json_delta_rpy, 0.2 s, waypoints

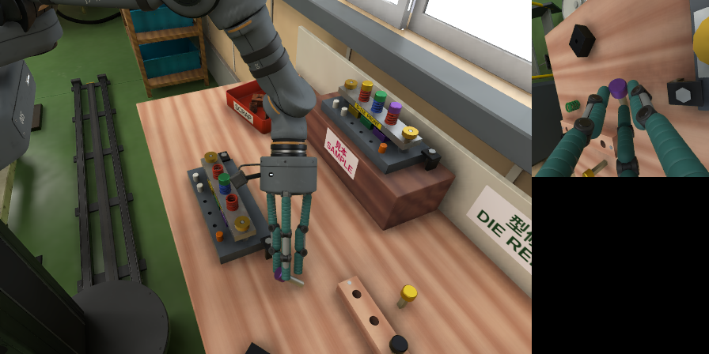R 495 -307 49, -27 -61 -74, -53 74 -42, 28. Base. Camera 336 -571 580, 28 65 -70, 92 -39 1

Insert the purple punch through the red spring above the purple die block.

{"arm": {"position": {"x": 2.2, "y": -2.2, "z": 1.7}, "rotation": {"roll": 1.5, "pitch": 10.6, "yaw": 8.8}, "grip": 0.17}, "base": {"forward": 0.0, "left": 0.1, "turn_left": 0.0}}
